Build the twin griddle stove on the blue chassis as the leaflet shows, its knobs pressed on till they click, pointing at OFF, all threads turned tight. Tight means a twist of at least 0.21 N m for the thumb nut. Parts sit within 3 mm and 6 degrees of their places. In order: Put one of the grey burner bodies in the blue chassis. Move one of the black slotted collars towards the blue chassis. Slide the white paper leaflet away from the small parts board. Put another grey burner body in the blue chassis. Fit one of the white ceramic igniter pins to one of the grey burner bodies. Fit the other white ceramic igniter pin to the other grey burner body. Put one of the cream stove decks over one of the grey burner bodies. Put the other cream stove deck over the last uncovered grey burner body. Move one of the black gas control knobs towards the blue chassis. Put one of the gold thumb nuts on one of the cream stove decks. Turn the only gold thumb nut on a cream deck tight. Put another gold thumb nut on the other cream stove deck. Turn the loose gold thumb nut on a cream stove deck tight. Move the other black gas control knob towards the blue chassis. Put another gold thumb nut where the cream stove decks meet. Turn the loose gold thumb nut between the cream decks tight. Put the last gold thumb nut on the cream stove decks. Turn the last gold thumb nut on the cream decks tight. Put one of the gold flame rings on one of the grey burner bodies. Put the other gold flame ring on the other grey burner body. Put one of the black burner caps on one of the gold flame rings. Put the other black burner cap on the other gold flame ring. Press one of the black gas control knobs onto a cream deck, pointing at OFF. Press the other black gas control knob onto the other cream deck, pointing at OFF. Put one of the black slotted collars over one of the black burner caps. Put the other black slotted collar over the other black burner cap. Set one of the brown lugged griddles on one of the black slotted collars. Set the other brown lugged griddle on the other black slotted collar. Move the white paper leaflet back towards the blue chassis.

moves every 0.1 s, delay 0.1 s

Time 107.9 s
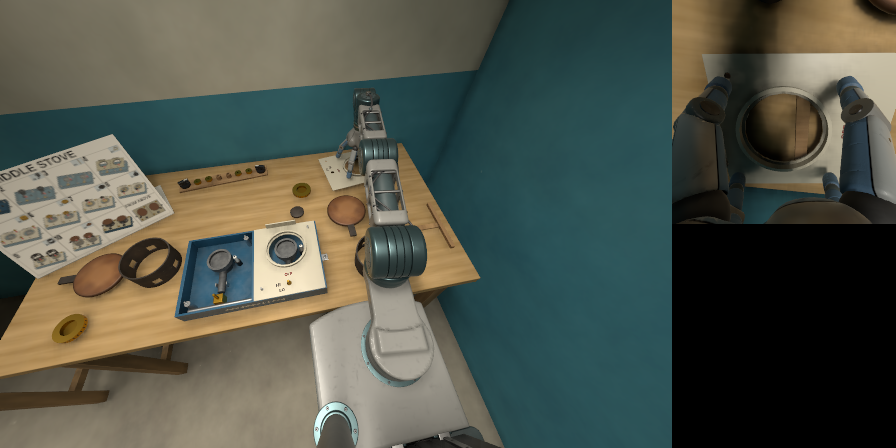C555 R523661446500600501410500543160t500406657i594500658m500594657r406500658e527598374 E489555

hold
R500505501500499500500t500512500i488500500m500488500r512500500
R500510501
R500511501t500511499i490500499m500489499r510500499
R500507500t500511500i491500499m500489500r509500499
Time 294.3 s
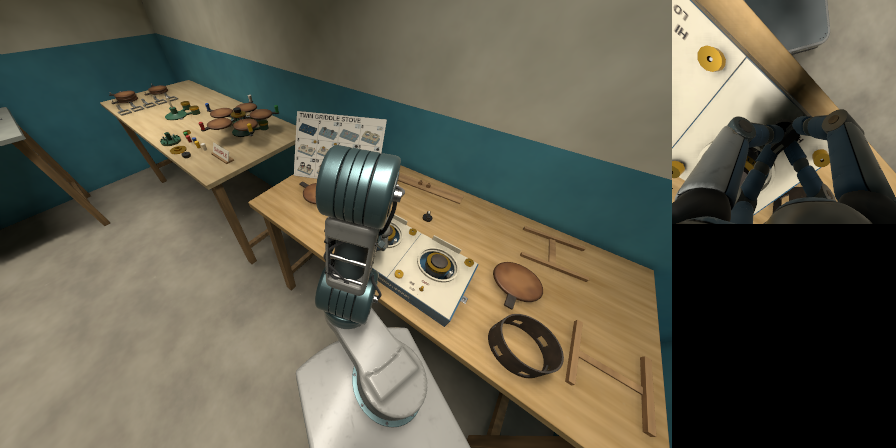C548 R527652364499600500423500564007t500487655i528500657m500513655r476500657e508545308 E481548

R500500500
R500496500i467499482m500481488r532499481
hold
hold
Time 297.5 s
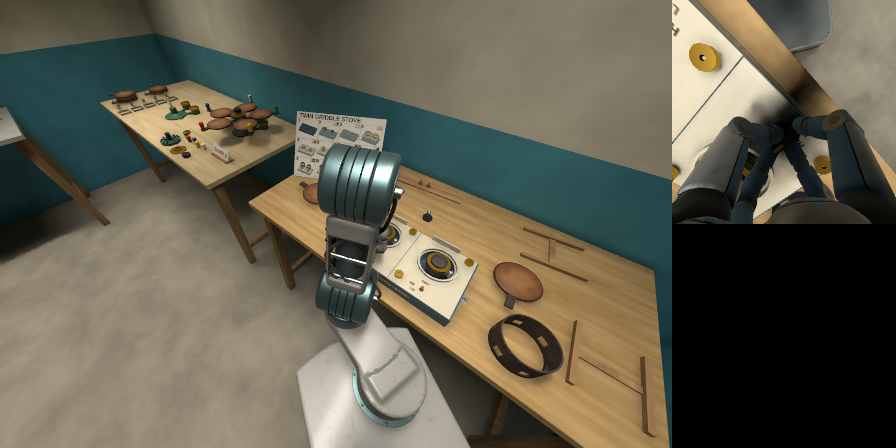C548 R527655363500600501423500563007t500487655i528500657m500513655r476500657e508545309 E481548

Ri466499481r533499480
Ri466499481r533499480
R500501500i466498481r533499480
R500505500i466498480r533498479
R500509500i466498481r533498480
R500512500i466498481r533498480
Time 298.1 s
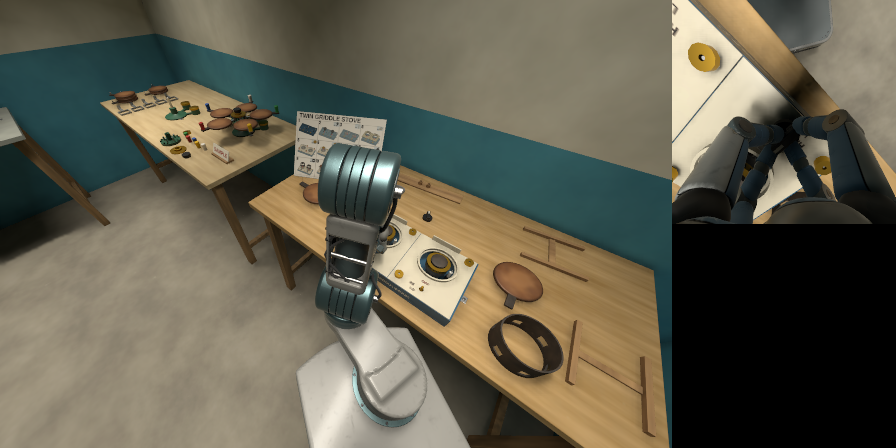C548 R527656364500600501423500563007t500487655i528500657m500513655r476500657e508545310 E481548

R500515500t500514492i469500484m500478485r531500483
R500516500e500503512
R500517500e500503512
R500517500e502503511
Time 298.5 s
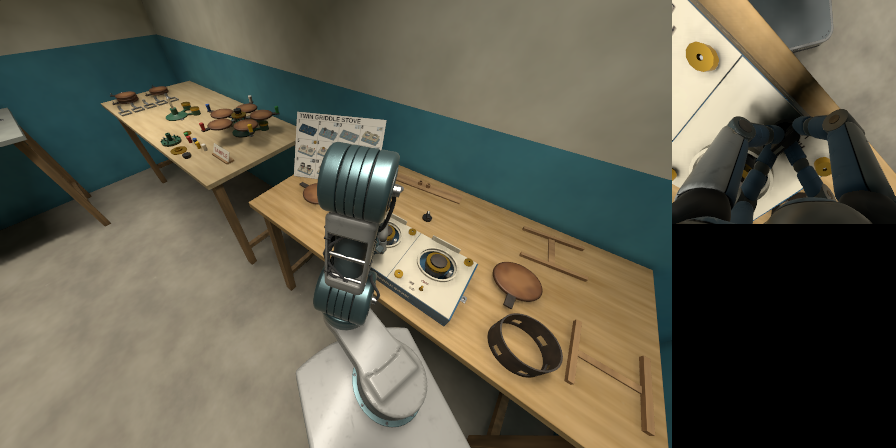C548 R527657364501600501422500563007t500487654i528500657m500513654r476500657e508546312 E481548

R500513500
R500506500
R500501500
R500499500
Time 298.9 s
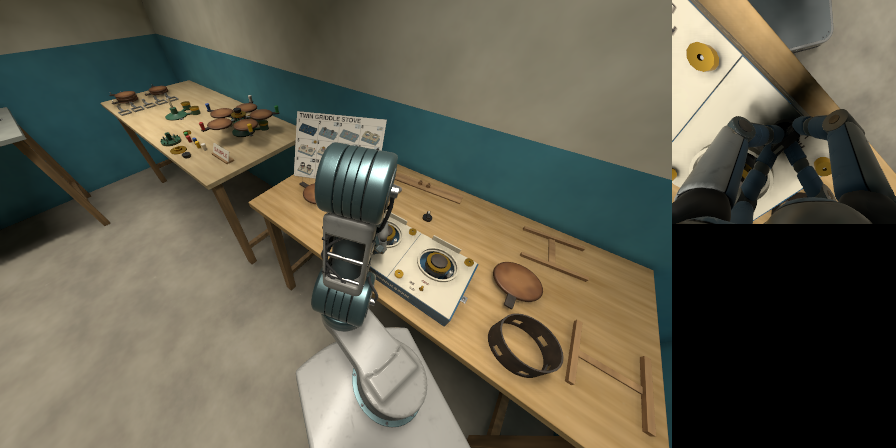C548 R527656364500600501422500563007t500487655i528500657m500513654r476500657e507546311 E481548

R500498500
hold
hold
R500500500
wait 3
R500499500t500512493i473500487m500481489r527500486
R500498500t500505498i488500496m500492496r512500496
Rt500499500i501500500m500501500r499500500
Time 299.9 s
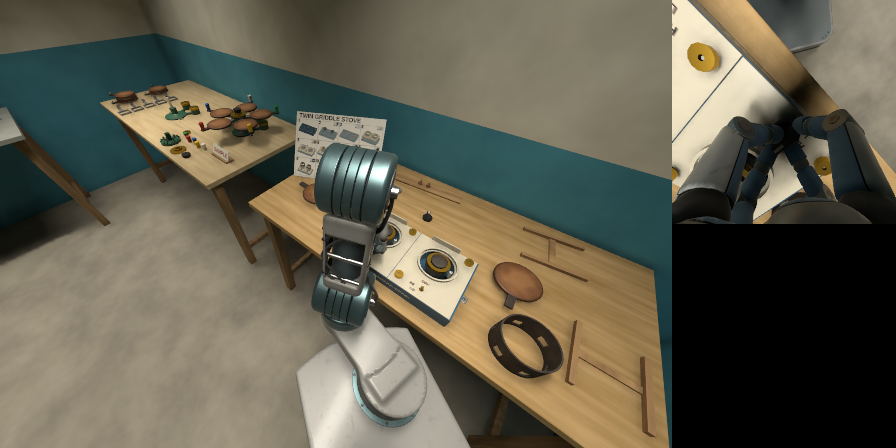C548 R526656363500600501423500563008t500487655i529500657m500513655r475500658e507546310 E481548

R500496500t500497500i503500500m500503500r497500500
R501486501t500496499i504500499m500504499r496500499
R504476503500501500500t500481501i514500499m500518501r486500499
R518478514500505500500t500473502i520500500m500526502r481500500
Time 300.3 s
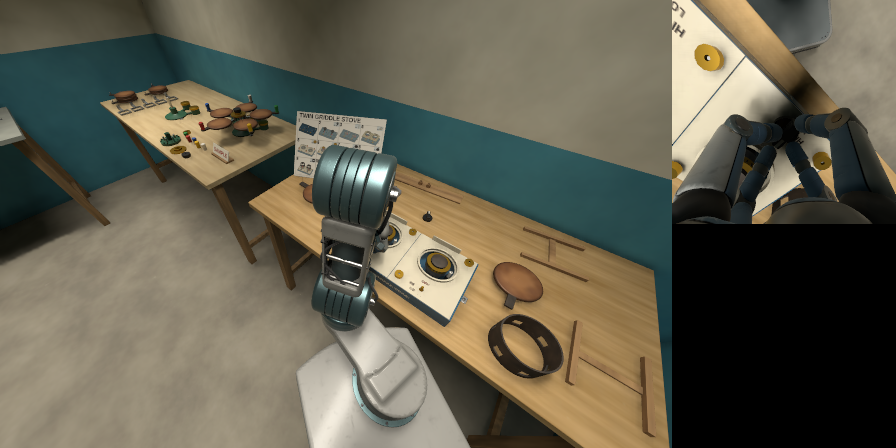C548 R527650364501600501423500564022t500479655i535500657m500520655r470500657e506545307 E481548

R534486526499509500500t500478502i514500500r487500500
R547493536499514501500i503500500m500514501
R552497539500518501500i496500500
R553500540501523500500i496500500
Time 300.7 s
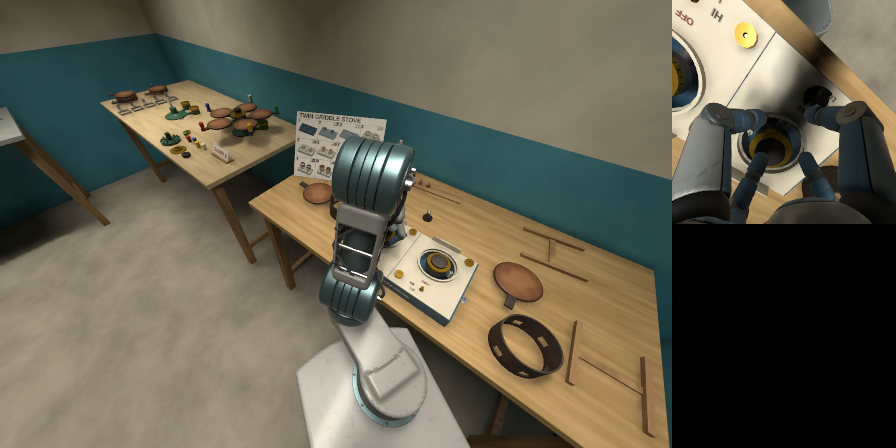C548 R544646377500600500436500577065t500458657i546500657m500542657r457500657e517547320 E481548

R553502541501528500500t500499500
R553503541500532500500
R553502541500534500500
R553503541501533500500
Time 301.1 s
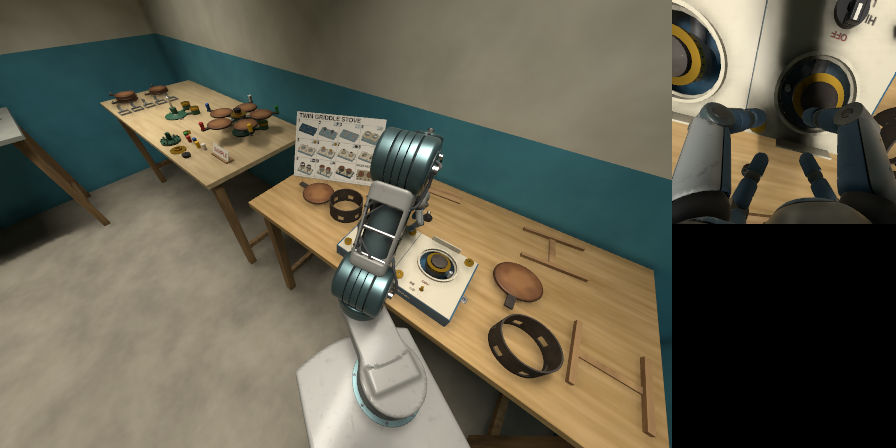C548 R566647394499600499475501597067t500457657i544500657m500543657r457500657e533554337 E481548

R553504540501531499500
R552509540501527499500
R550515539501523500500
R542524533501517500500
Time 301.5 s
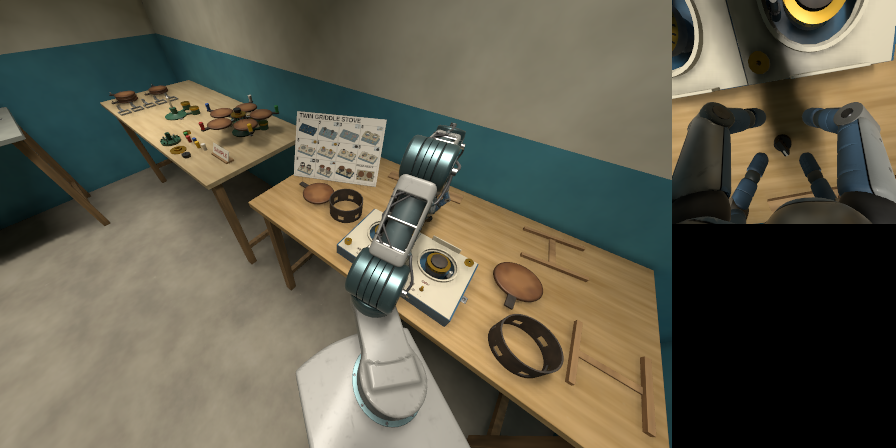C548 R588650411499600499515501599067t500457657i544500657m500543657r457500657e551567353 E481548

R532530524501512499500
R517531514502507499500
R507526507502504499500
R501515502501502500500
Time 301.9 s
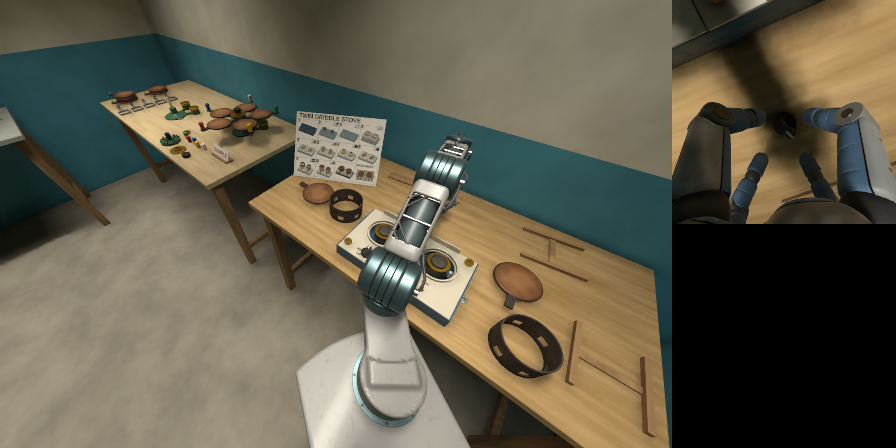C548 R597661418499600499527501596067t500457657i544500657m500543657r457500657e559577359 E481548

hold
hold
R500500500
hold
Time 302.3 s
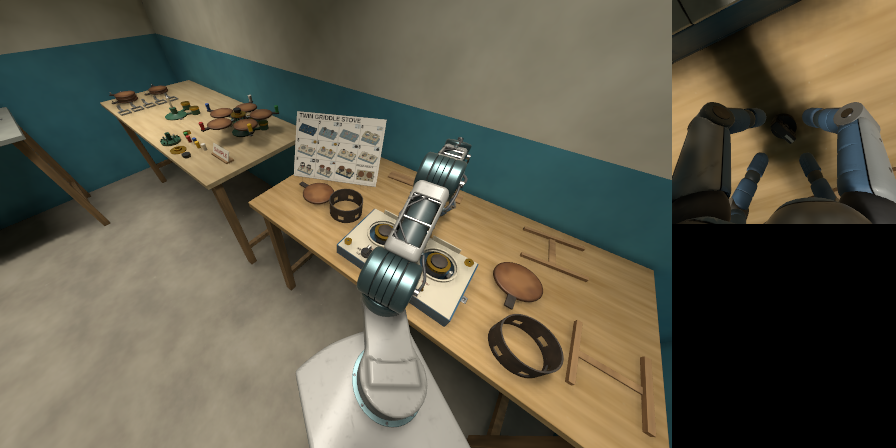C548 R597663418499600500528500596067t500457657i544500657m500543657r457500657e560579360 E481548

R500505500t500511500i488500500m500489500r512500500
R499512499500499499500
R499515499t500511500i488500500m500489500r512500500
R500512500500499500500t500512500i488500500m500489500r512500500
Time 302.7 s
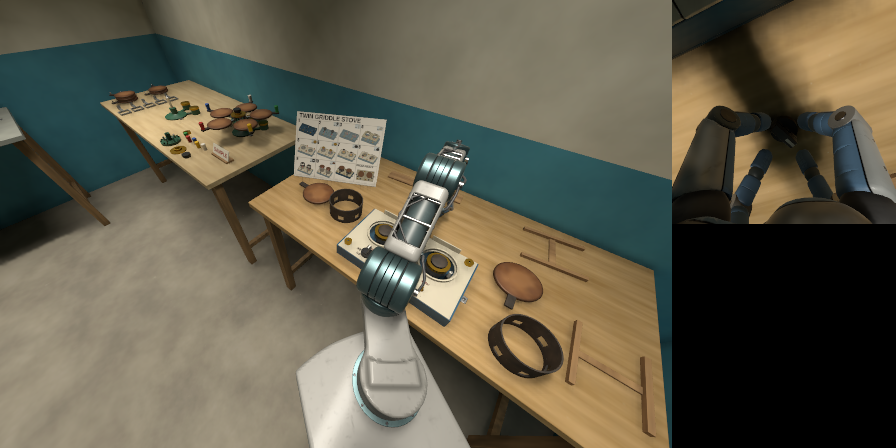C548 R597667418500600500527500596047t500467657i533500658m500533657r467500657e560580360 E481548

R501507500t500511500i488500500m500489500r512500500
Rt500512500i488500500m500489500r512500500
Rt500501499i496500499m500498499r503500499
Rt500508496i491500495m500487494r508500495
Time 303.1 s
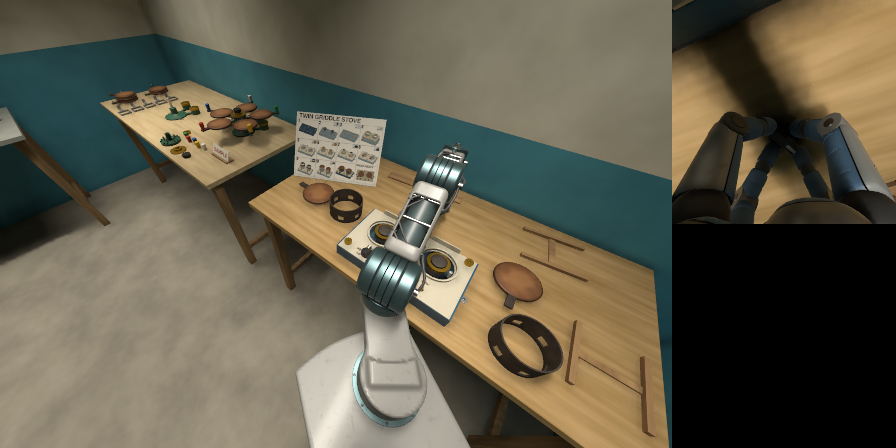C548 R597669418500600500527500596036t500474659i521500658m500529659r480500657e561580361 E481548

Rt500515491i483500489m500475487r517500489
Rt500520489i477500485m500469483r523500485
Ri483500489r517500489
Ri486500491r515500491
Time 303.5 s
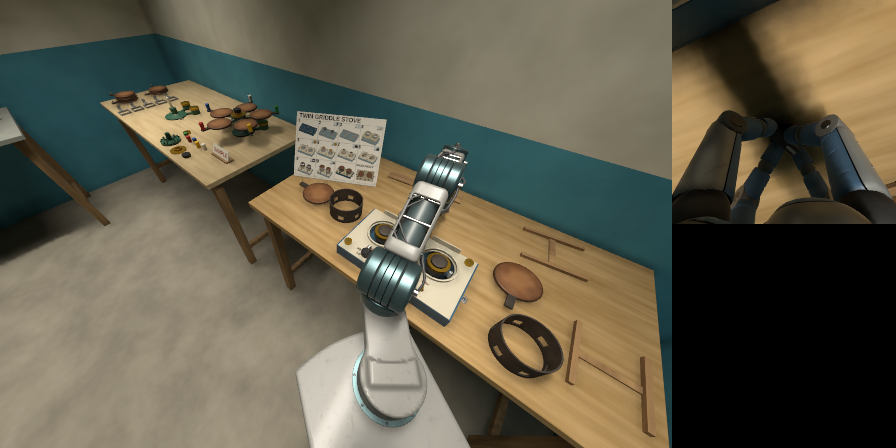C548 R597669418500600500527500596034t500475656i513500652m500527657r487500652e561581360 E481548

Rt500519491
R499498500
R499488499
R496475497e491489493
R487464488
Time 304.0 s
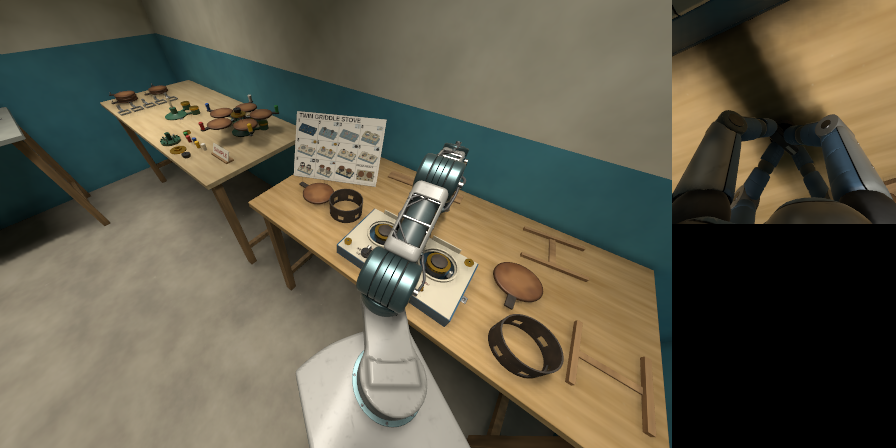C548 R596666418500600500527500596034t500475656i513500652m500527657r487500652e560580360 E481548

R475460478500502500500
R465464469500503500500
R458470462500503500500
R454477459499503500500
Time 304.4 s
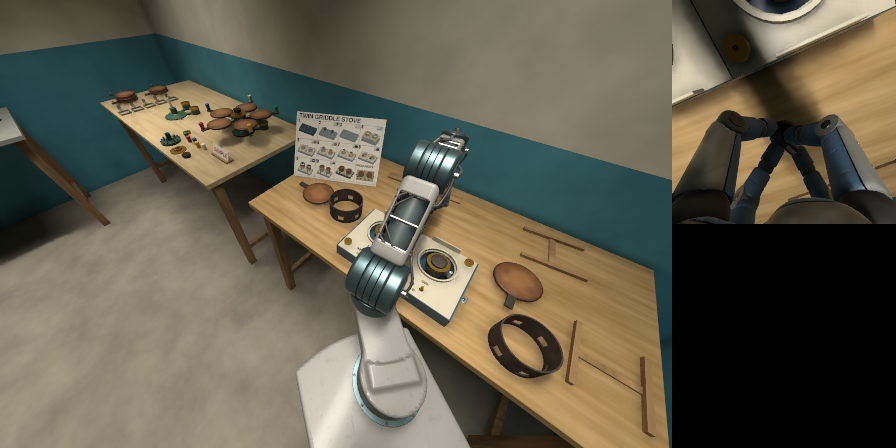C548 R583650406500600501530499595034t500475656i513500652m500527657r487500652e545563347 E481548

R452481458499503500500
R454484458499503500500
R457486460499503500500
R463488467
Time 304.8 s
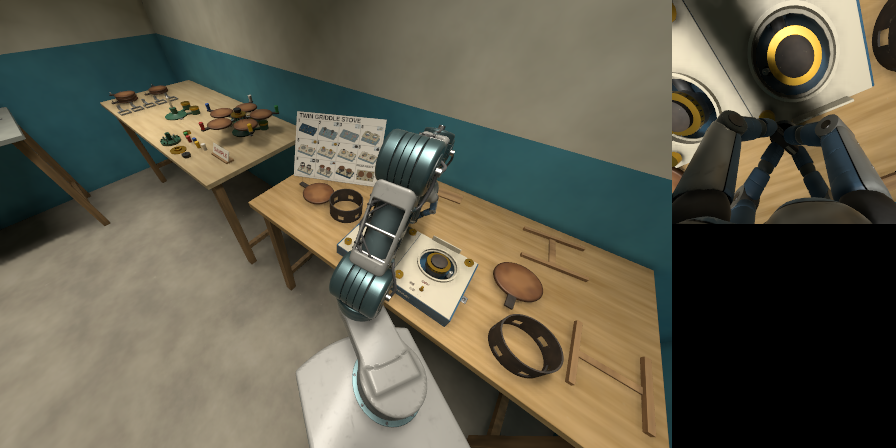C548 R567643391501600501534498594033t500475656i513500652m500527657r487500652e532553335 E481548

R471491474
R484495485i487500492m500469483r514500492
hold
R500500500
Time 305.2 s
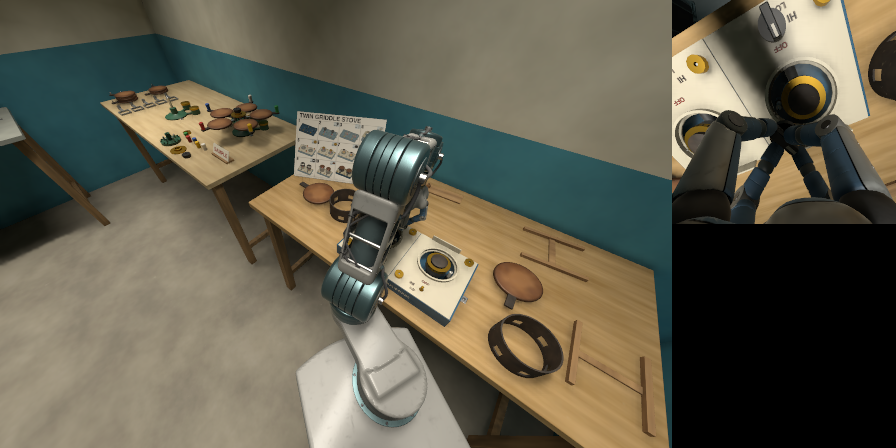C548 R557640382501600501535499594033t500475656i513500652m500527657r486500652e521548324 E481548

hold
hold
B496500495
B485500481
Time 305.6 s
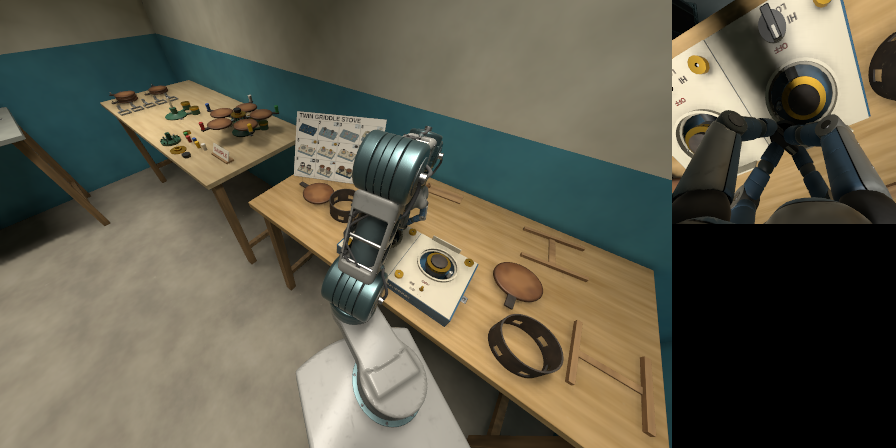C548 R557640382500600500535499594033t500475656i513500652m500527657r487500652e521548324 E481548

R501498498 B470501463
R503498497 B457502447
B451503440
B452503443
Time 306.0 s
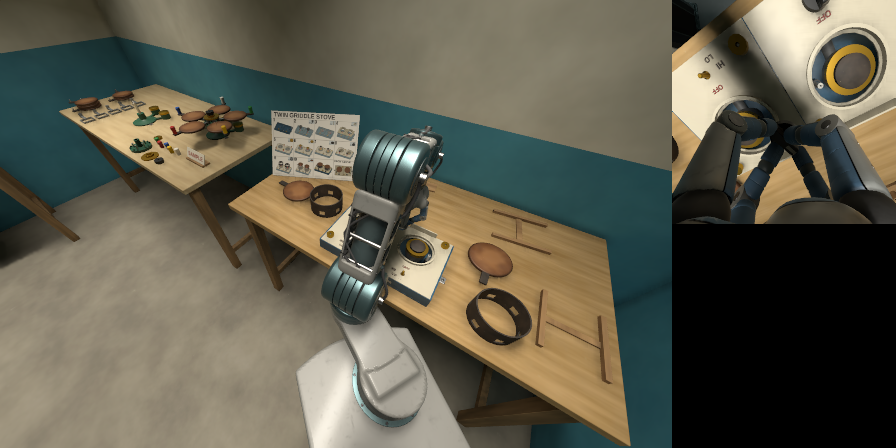C548 R557640382500600500535500594033t500475656i513500652m500527657r487500652e521549324 E481548

B460502453
Ri488501493m500469482 B473501470
R498500501 B488500488
R497502502
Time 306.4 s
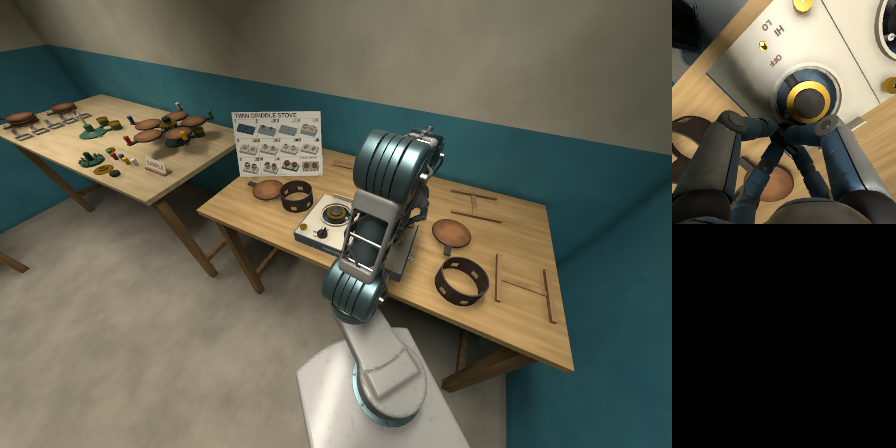C548 R557640382500600501535499594033t500475656i513500652m500527657r487500652e521548325 E481548

hold
hold
hold
hold
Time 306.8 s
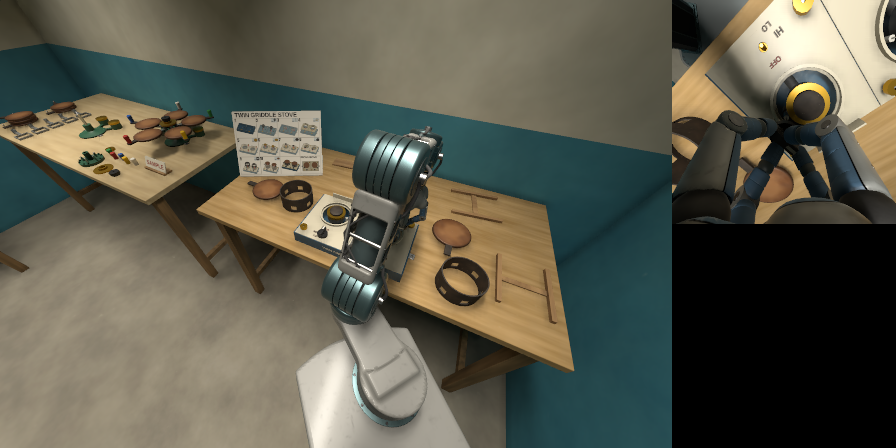C548 R556640382500600500535499594033t500475656i513500652m500527657r487500652e521549324 E481548

hold
R489499490500501500500
R476501480500502500500
R463503470500504500500i488501493m500468481r513501492
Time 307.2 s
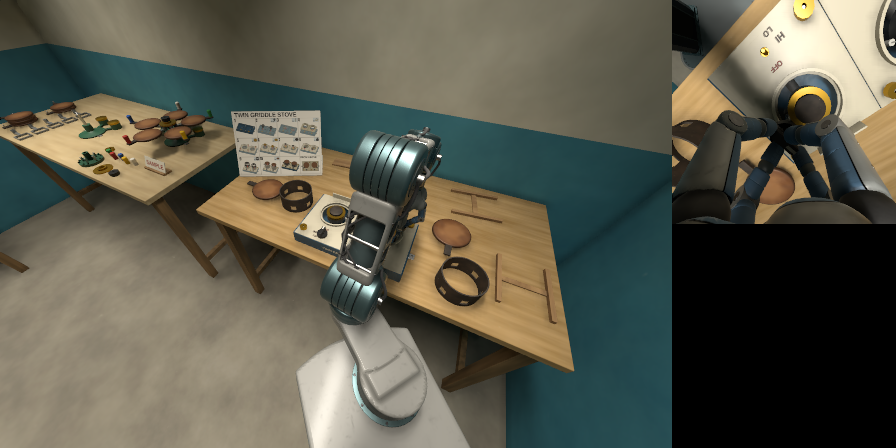C548 R552640377500600500536499593033t500475656i513500652m500527657r487500652e517547320 E481548

R459506466500505500500
R461510467499505500500
R467515473499504501500
R480519483
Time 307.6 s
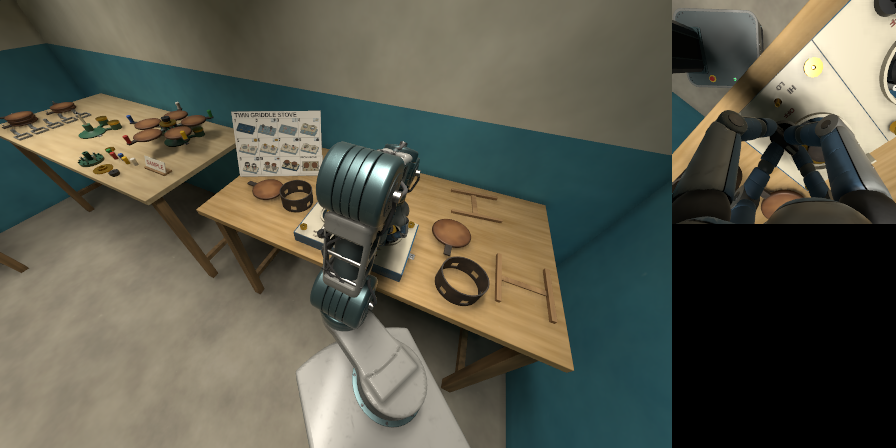C548 R536645365500600500542500591033t500475657i513500652m500527657r487500652e507545308 E481548

R491519492
R497513497
R498502500500500500500
R499498500
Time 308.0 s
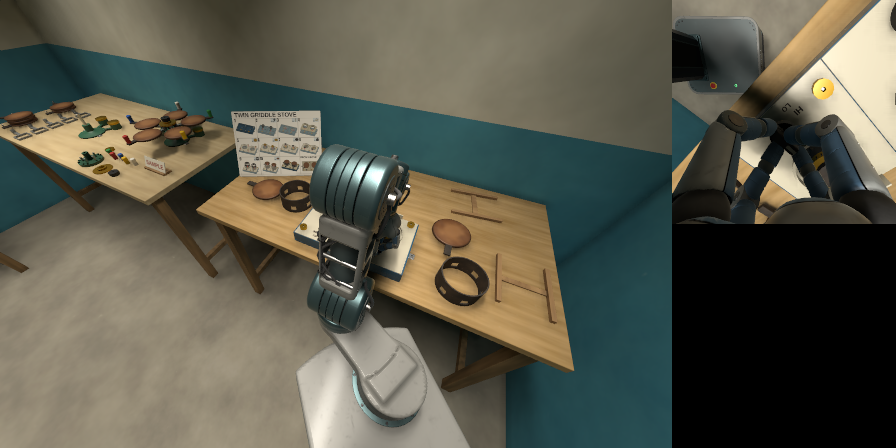C548 R534650362500600500543500590033t500475657i513500652m500527657r487500652e506546308 E481548

hold
Ri489501494r513501493
hold
hold
R500502500
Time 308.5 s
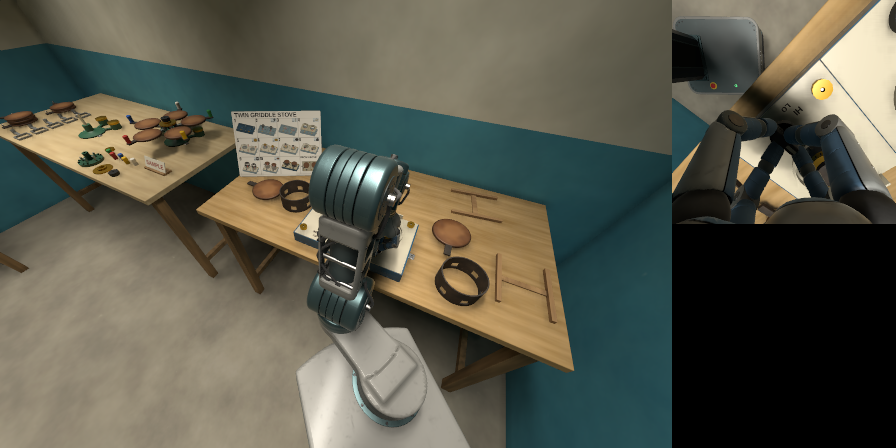C548 R533650362500600500543500590033t500475657i513500652m500527657r487500653e506545308 E481548

hold
hold
R501500500
hold
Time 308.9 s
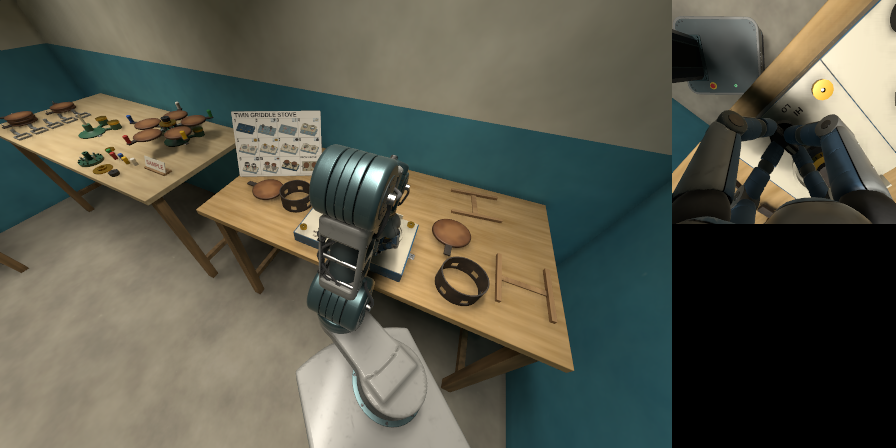C548 R534650362500600500543500590033t500475657i514500653m500527657r487500653e506546308 E481548

hold
R499500500
R499501499501501499500i489501494m500467480r513501493
R498502498502501498500
R499503499
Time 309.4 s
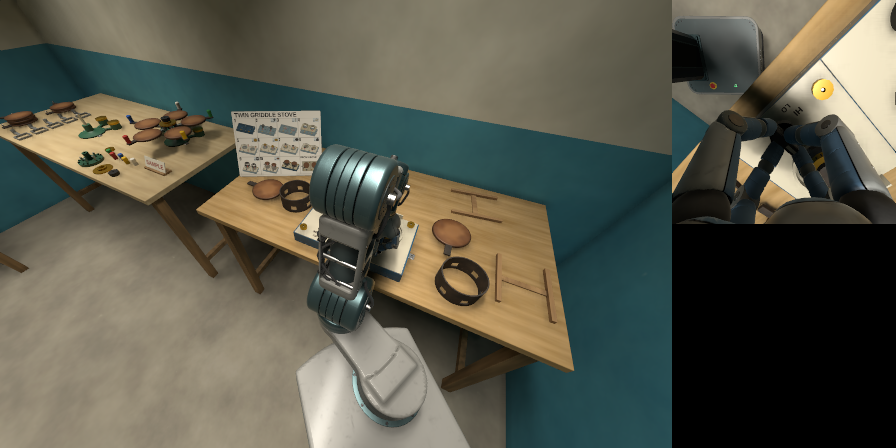C548 R533650362500600501543499590033t500475657i514500653m500527657r487500653e506546308 E481548

R500504500
R501506500
R500506500
R499505500
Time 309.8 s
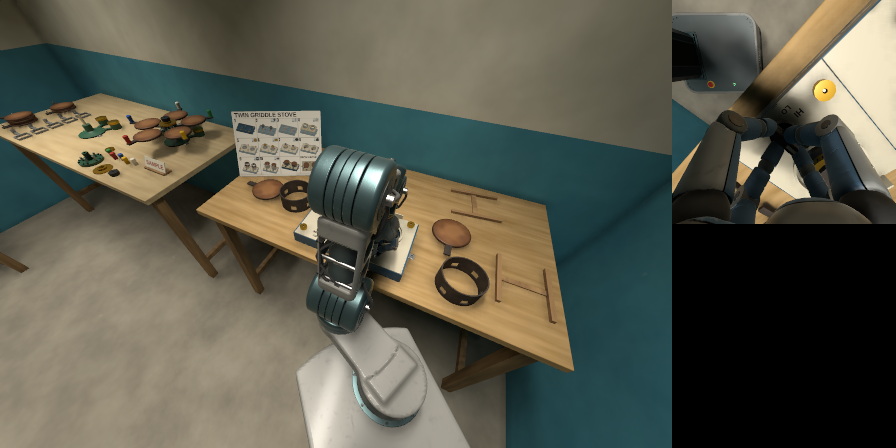C548 R533652362501600502544498590033t500475657i514500653m500527657r487500653e506546308 E481548

R500506500
R500505500
R500505500
R500505500
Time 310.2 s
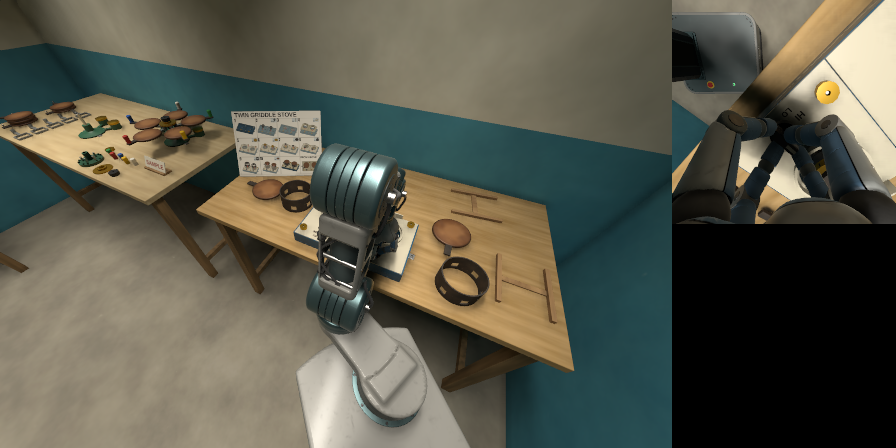C548 R533655362501600502544498590033t500475657i514500653m500527657r487500653e507546310 E481548

R500505500
R500503500
R500499500
hold
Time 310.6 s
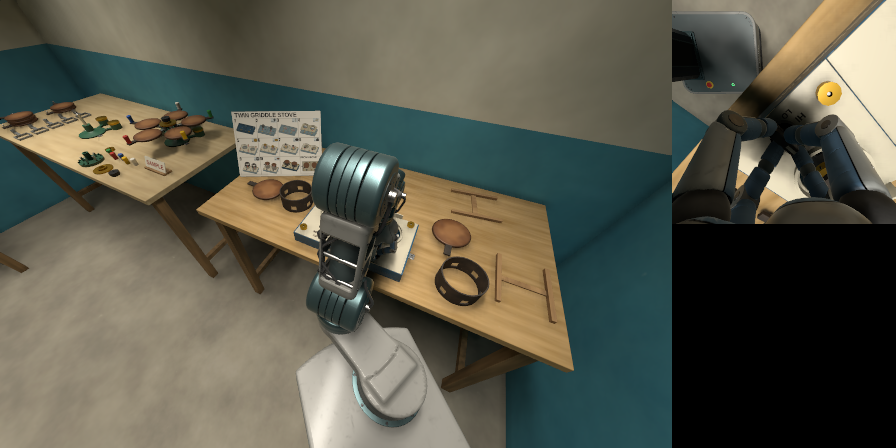C548 R533655362501600502544498590033t500475657i513500653m500527657r487500653e507546310 E481548

hold
hold
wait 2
R500503500
R500507500i490501495m500467479r512501493
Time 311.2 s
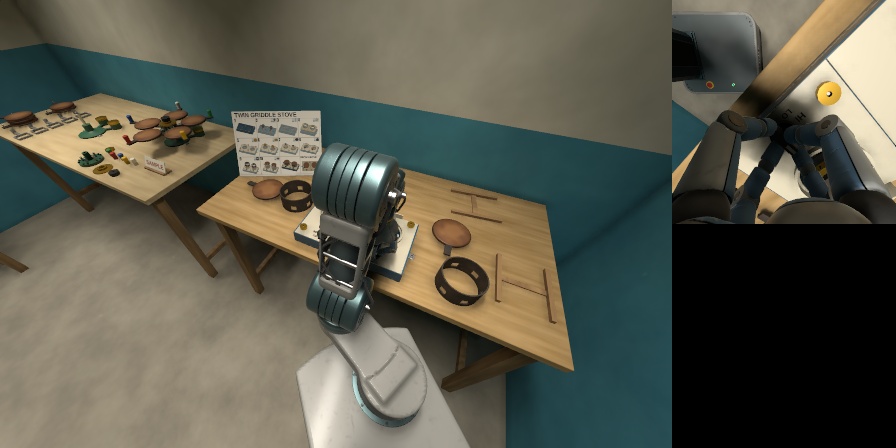C548 R533655362502600502544498590033t500475657i513500653m500527657r487500653e507546310 E481548

R500510500
R500513500
R500514500i484500490m500471485r516500490
R500516500
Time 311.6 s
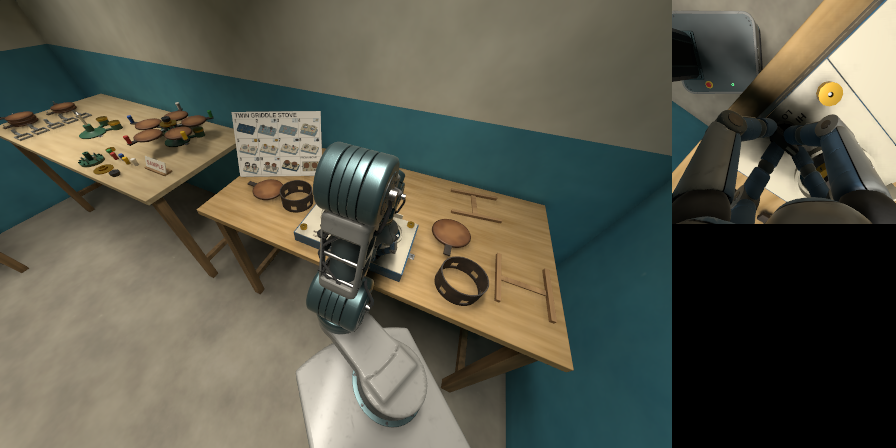C548 R533656363502600502544497590033t500475656i513500652m500527656r487500652e507546311 E481548

R500516501
R500515500
R500508500
R500502500
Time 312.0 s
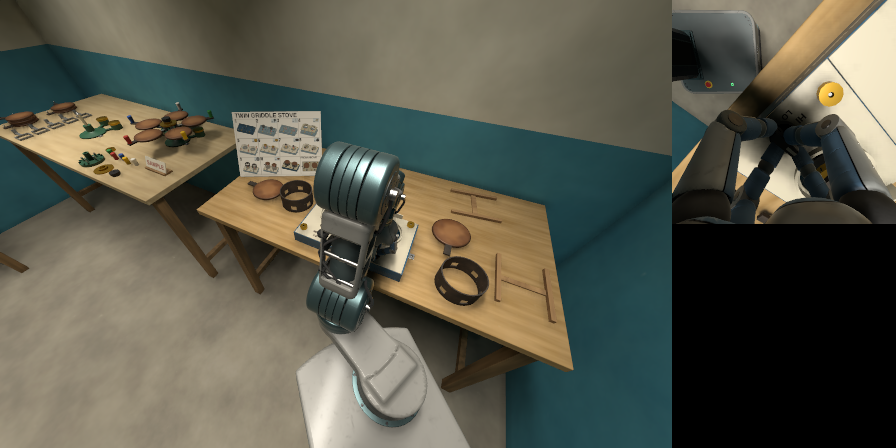C548 R533656363502600503544497590033t500475656i513500651m500527656r487500652e507546312 E481548

R500499500
R500497500
hold
hold
R500500500
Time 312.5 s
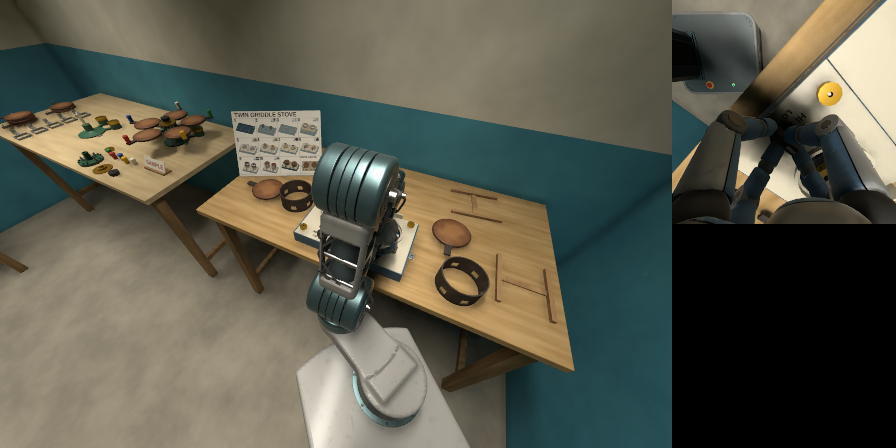C548 R533656362501600502544498590034t500475656i513500652m500527657r487500652e507546310 E481548

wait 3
R500499500t500517493i487500492m500475488r514500492
R500498500t500507497i494500497m500489496r506500497
R500497500t500499500i501500500m500501500r499500500
R500495500t500497500i503500500m500503500r497500500
R500486500t500496500i504500500m500504500r496500500
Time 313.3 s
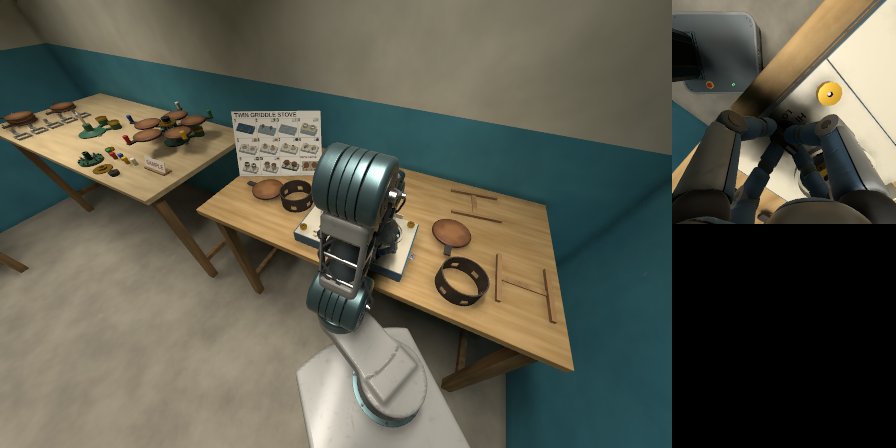C548 R533656362501600502544498590036t500473657i514500653m500528657r486500653e507546310 E481548

R504478500t500485500i521500503m500514500r479500503
R519479498t500474500i534500504m500525500r466500504
R536485496t500467500i543500504m500534500r457500504
R551492492499500501500t500464500i544500502m500538500r456500502
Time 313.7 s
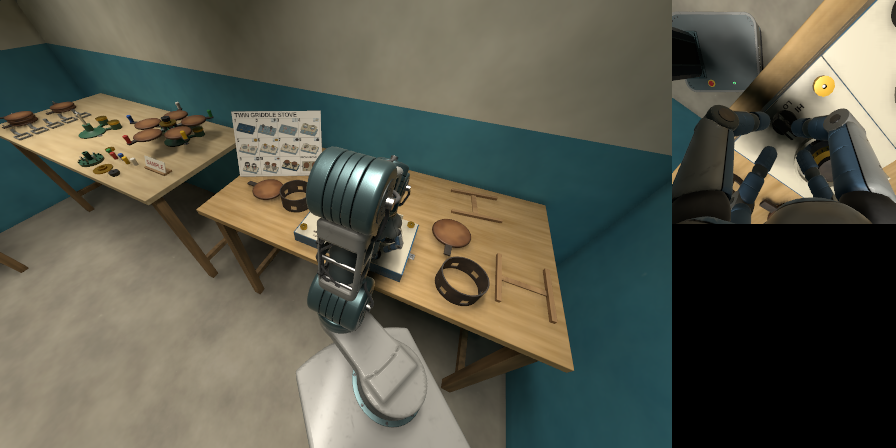C548 R536648362502600502544497590064t500458657i532500656m500541658r468500656e506545306 E481548

R558496488t500463500i543500501m500539500r457500501
R560500483t500474501i535500500m500529500r466500500
R559501480499501500500t500485500m500518499r479500499
R558502478t500494499
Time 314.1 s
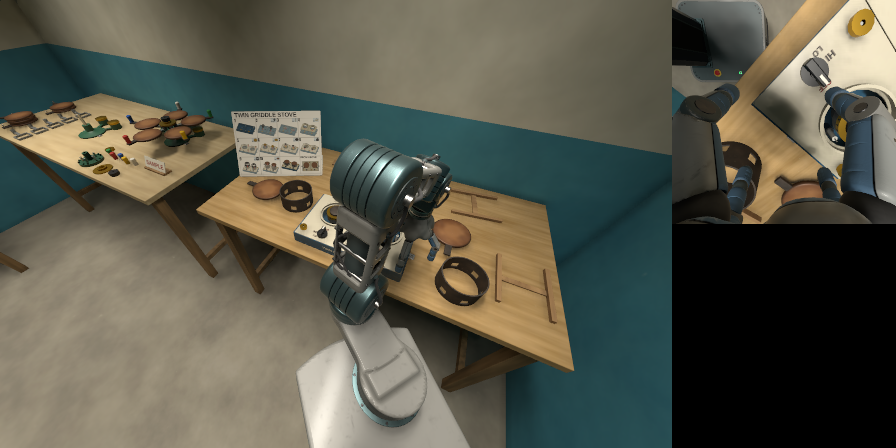C548 R559646357500600501544499590154t500413658i584500659m500586658r416500659e515545311 E481548

R558503478499500500500t500497499i503500499r497500499
R557505478499500500500
R555506478
R549509480
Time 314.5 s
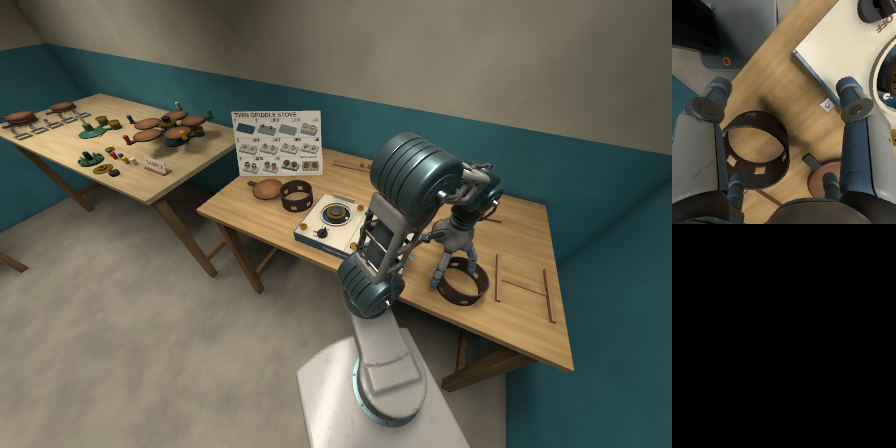C548 R586648347499600500544500590160t500407657i594500658m500594658r407500658e534547317 E481548

R541512483
R527516490
R513517495
R504511499
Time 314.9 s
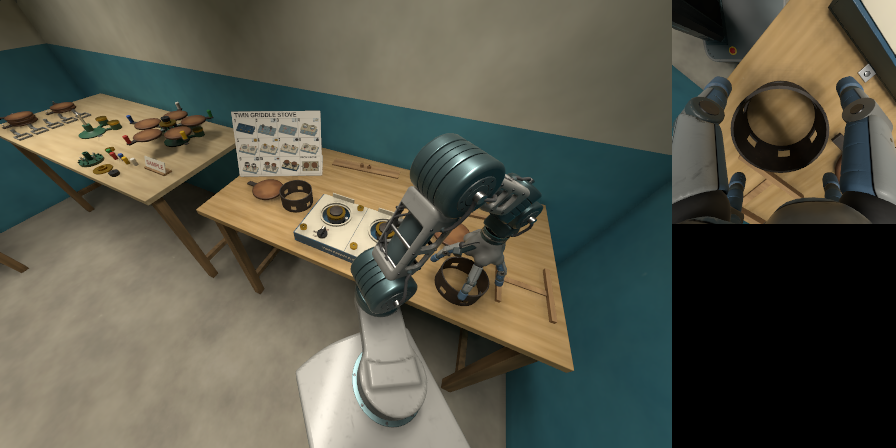C548 R601653341499600500544500590160t500406657i594500658m500594658r407500658e546549319 E481548

R501504499
hold
hold
hold
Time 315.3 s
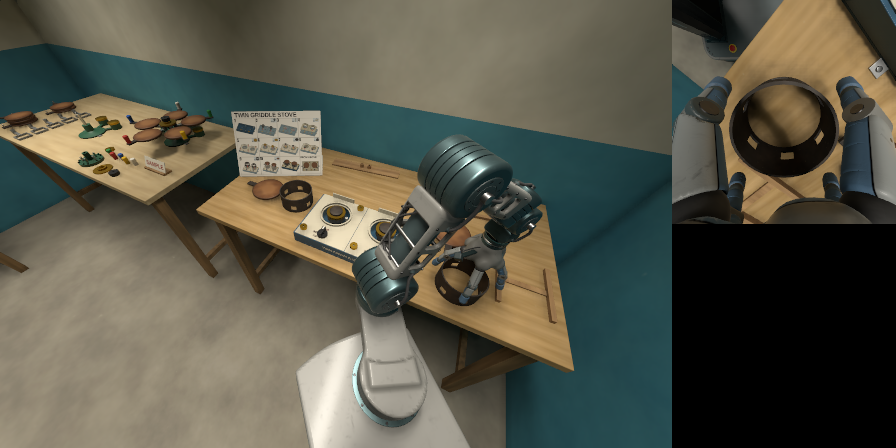C548 R602655340500600500544500590160t500406657i594500658m500594658r407500658e547549319 E481548

hold
hold
R499498500
R499497500
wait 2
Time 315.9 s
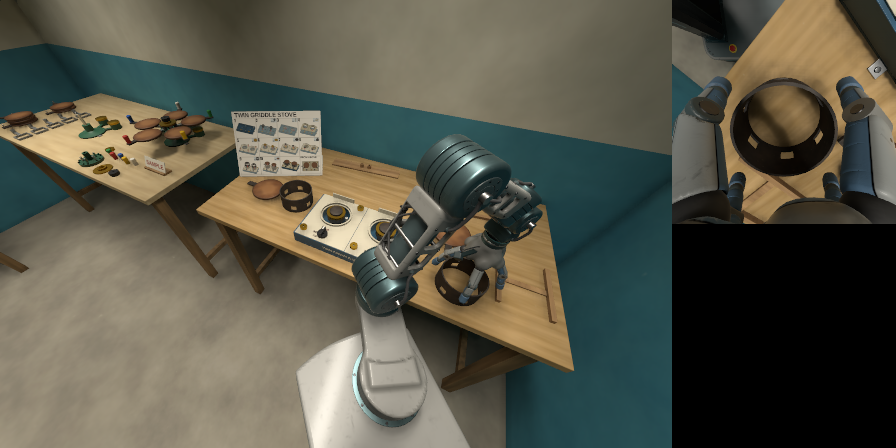C548 R601654340500600500544500590160t500406657i594500658m500594658r407500658e546549319 E481548

hold
R500509500500500501500t500512500i488500500m500488500r512500500
R500516500
R501516500t500511500i489500500m500489500r511500500
R500510500t500510499i490500499m500490499r510500499
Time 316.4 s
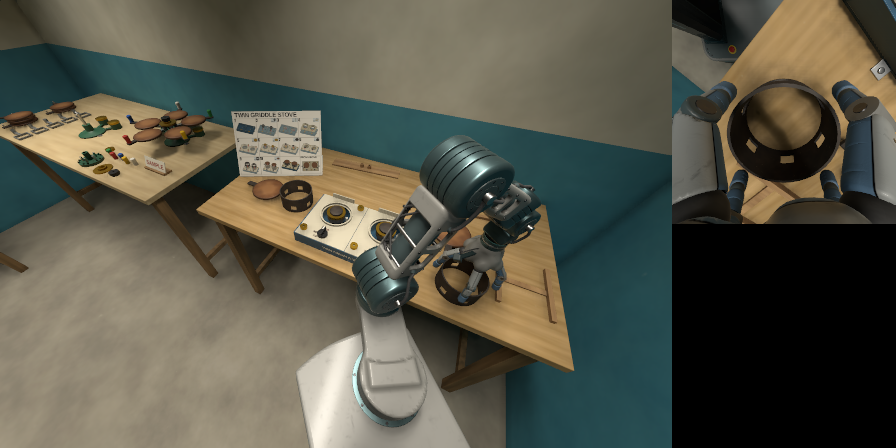C548 R601659340499600500544501590147t500418658i583500658m500584658r417500658e549550320 E481548

Rt500505500i491500500m500491500r504500500
Rt500501500i501500500m500501500r499500500
Rt500507502i491500502m500491502r510500502
Rt500515502i480500503m500480503r522500502
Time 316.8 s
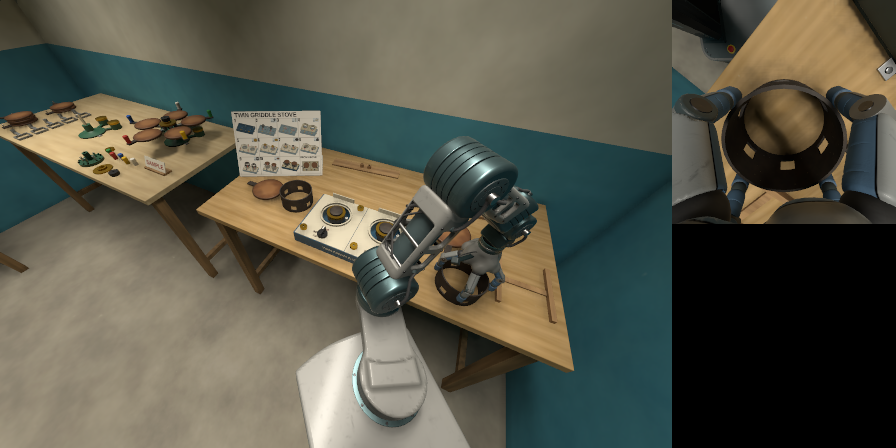C548 R602660340499600500544501590139t500422657i579500658m500579658r422500658e550550320 E481548

Rt500520502i470500502m500470502r529500502
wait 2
R499488501
R497474504500498501500
R488462512500496500500
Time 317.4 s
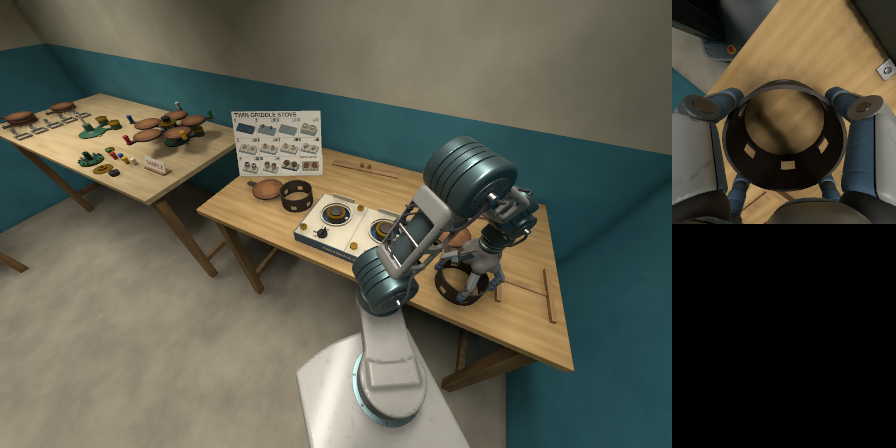C548 R601657340499600500544501590137t500423658i578500658m500579658r423500658e547549319 E481548

R477458520500494500500
R466463530500491500500
R458472537500488500500
R454482541500485500500
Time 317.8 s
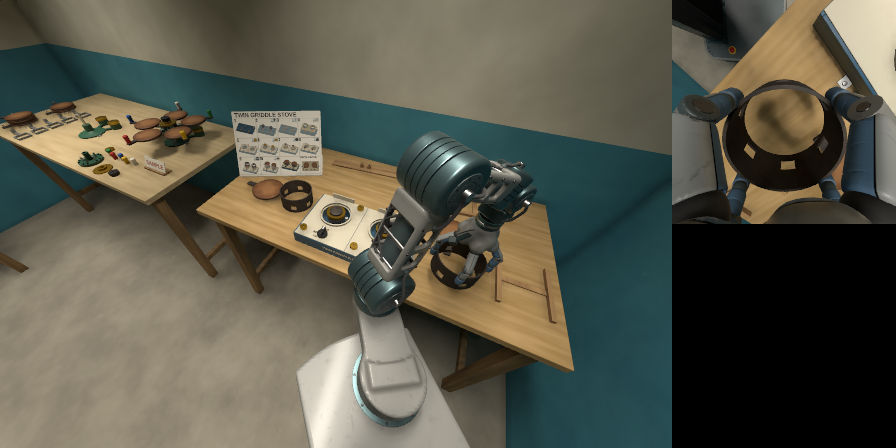C548 R593643348499600500536501593137t500423658i578500658m500579658r423500658e536547317 E481548

R451488543500484501500
R451491543500484501500
R451493543500484500500
R451495542500485500500
